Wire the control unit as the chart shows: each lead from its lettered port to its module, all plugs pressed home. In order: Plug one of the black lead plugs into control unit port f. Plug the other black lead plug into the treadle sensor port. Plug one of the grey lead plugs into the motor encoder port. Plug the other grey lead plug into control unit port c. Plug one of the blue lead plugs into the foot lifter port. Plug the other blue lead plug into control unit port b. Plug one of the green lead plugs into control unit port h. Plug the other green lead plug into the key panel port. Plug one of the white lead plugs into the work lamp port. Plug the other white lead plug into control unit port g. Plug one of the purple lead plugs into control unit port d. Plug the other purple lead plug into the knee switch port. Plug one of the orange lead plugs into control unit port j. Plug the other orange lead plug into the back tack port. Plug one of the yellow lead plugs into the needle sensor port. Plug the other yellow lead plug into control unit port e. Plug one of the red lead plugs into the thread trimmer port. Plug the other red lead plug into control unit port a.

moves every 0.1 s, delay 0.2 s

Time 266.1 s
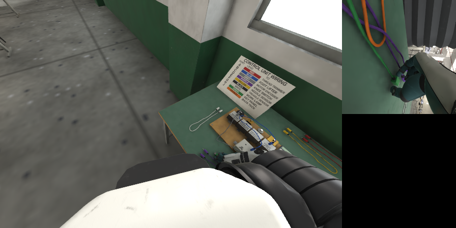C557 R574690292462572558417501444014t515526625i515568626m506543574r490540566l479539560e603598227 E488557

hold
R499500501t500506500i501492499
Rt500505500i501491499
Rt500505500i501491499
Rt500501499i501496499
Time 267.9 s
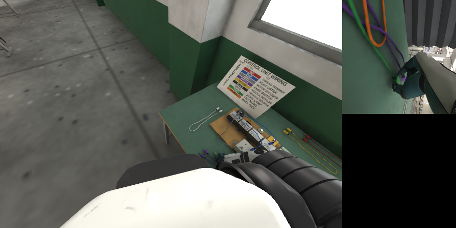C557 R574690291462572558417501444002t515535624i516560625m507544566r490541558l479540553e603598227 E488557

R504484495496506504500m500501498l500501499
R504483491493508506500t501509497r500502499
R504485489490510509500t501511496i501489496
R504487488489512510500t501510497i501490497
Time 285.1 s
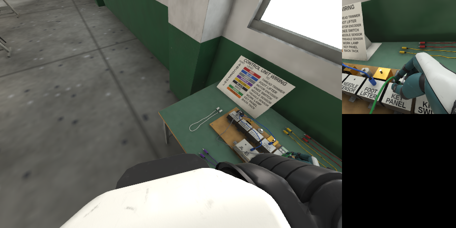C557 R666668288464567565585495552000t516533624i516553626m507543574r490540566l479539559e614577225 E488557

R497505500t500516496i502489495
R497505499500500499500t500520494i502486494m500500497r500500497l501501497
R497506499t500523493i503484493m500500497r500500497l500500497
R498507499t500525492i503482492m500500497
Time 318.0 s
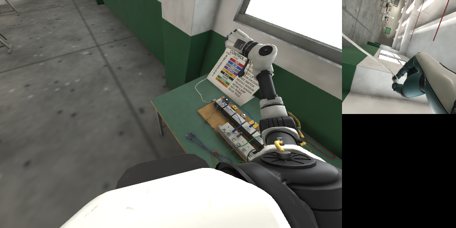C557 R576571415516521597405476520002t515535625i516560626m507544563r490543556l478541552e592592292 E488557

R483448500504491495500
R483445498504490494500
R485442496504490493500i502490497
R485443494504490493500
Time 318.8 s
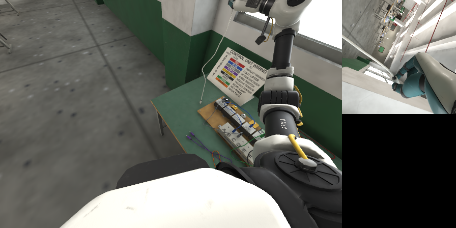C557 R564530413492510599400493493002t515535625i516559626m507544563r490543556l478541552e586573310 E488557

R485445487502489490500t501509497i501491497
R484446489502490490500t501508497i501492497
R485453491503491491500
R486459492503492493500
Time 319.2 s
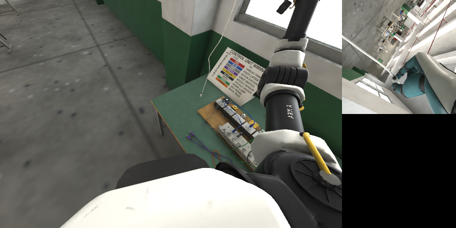C557 R558509409479509597403507478002t515535625i516559625m507544563r490543556l478541552e579555319 E488557

R489469494503494495500i501492498
R492476495503496497500t500508498
R496487496
hold
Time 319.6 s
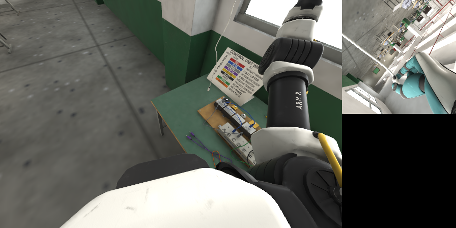C557 R553496407471507595406515470002t515535624i516559626m507544563r490543556l478541552e575542321 E488557

R499498498
hold
hold
hold
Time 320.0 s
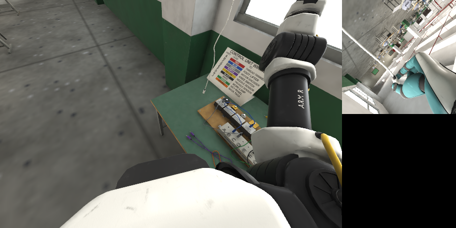C557 R553495407471507595406515470002t515535624i516559626m507544563r490543556l478541552e574541321 E488557

hold
hold
hold
hold
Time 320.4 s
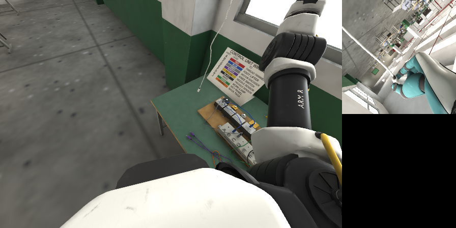C557 R553495407471507595406515470002t515535624i516559626m507544563r490543556l478541552e574541321 E488557

hold
hold
hold
hold
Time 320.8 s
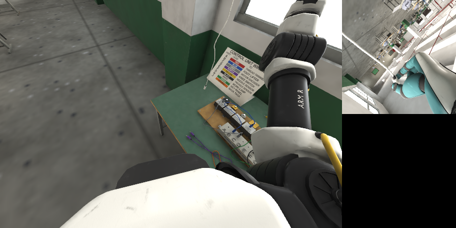C557 R553495407471507595406515470002t515535624i516559626m507544563r490543556l478541552e574541321 E488557

hold
hold
hold
hold
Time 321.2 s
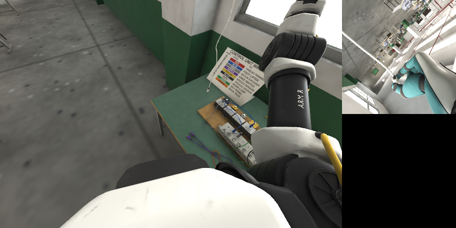C557 R553495407471507595406515470002t515535624i516559626m507544563r490543556l478541552e574541321 E488557

R496497489500496500500
R494495480500492502500
R492494469501488503500
R491493462501485503500t501509498i502491497
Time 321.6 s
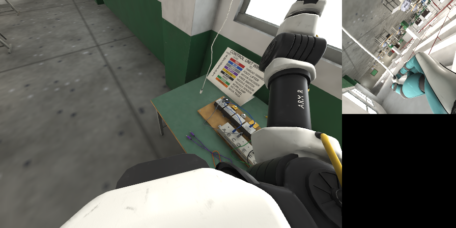C557 R552494403466507594407515465002t515535624i516559626m507544563r490543556l478541552e575542321 E488557

R490492454501482503500
R490491449502480503500t501510497i502489496l500501499
R491493447503480502500t501512496i502488496
R492493445503479500500t501514495i502486495
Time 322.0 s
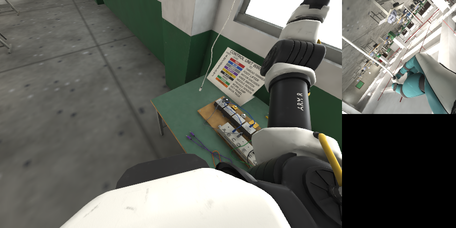C557 R548491386445503584417511445002t515535625i516559625m507544563r490543556l478541552e577546320 E488557

R492495444503479499500t501516495i502485495m500501499
R494496443504479499500t501517494i502483494
R495498443504479498500
R497499442504480497500
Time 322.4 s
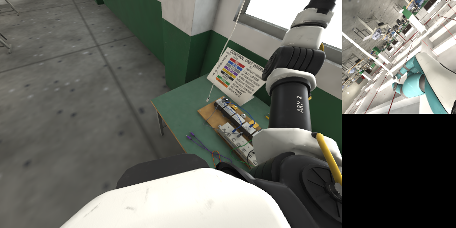C557 R545490361422499563438516423001t515536624i516559626m507545563r490543556l478542551e580549319 E488557

R498501442505480496500
R499502443505480495500
R499503443505480495500
R499505443505480494500
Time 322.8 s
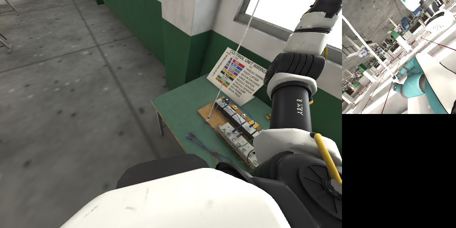C557 R544491338408501540461524411001t515536624i516559626m507545562r490543556l478542551e582551317 E488557

R501506444506481493500
R502506444506481493500
R503507444506481493500
R504508444506481492500
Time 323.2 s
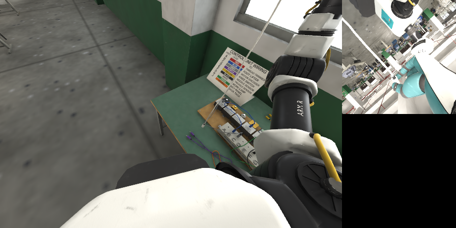C557 R544494318402506519484532407001t515536624i516559626m507545562r490543556l478542551e584553317 E488557

R506508445506482492500
R508508446506482492500
R510508447506481491500
R512507448507481491500
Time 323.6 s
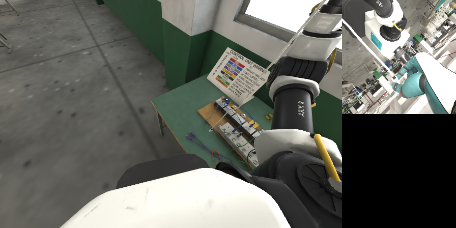C557 R547498296401516496510540409001t515536624i516559626m507545562r490543556l478542551e585552316 E488557

R514506451507482491500
R517506452506482491500
R520505453506482491500
R522504454506482491500
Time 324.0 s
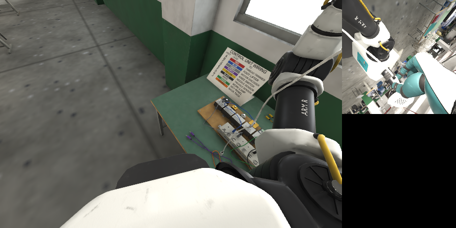C557 R554502275408529474537546419001t515536624i516559626m507545562r490543556l478542551e585549316 E488557

R524502456506482491500
R525501458505481491500
R528500459505481491500
R530498461505482490500
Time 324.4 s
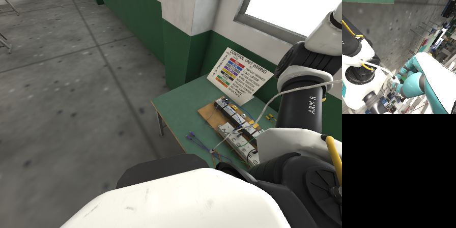C557 R564504257421543457560546435001t515536624i516559626m507545562r490543556l478542551e585542316 E488557

R533496462505482490500
R535494463505482490500
R537492463504482490500
R539491464504482489500
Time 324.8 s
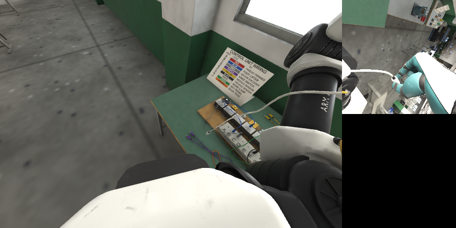C557 R578504242439556443579541455001t514536624i516559626m507545562r490543556l478542551e585533314 E488557

R540490465504483488500
R541489465504483488500
R541489465504484488500
R541489465504485487500t503516494
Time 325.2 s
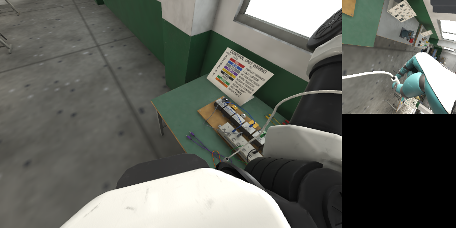C557 R596502227463567436593529477001t514536624i516559626m507545562r490543556l478542551e587521310 E488557

R542489464504486485500
R542489464503486485500
R542490464503487484500
R540491464504488484500
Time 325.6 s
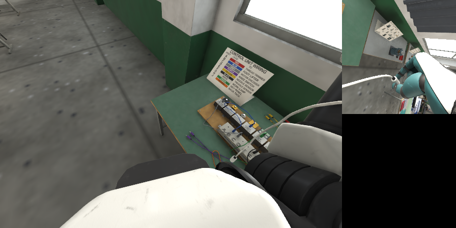C557 R617498212493576436600510500002t515535624i516558625m507545562r490543556l478542551e589509301 E488557

R538492463504490483500
R536493464504491483500
R532496467504493484500
R526497472504495487500
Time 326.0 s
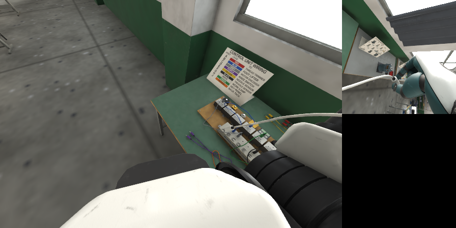C557 R632496199516579441599490512002t515535624i516558625m507545562r490543556l478542551e593499289 E488557

R519498479502497490500
R513498485501498492500
R506499492501499495500t503519494i502486494
R501498498t503514496i501491496
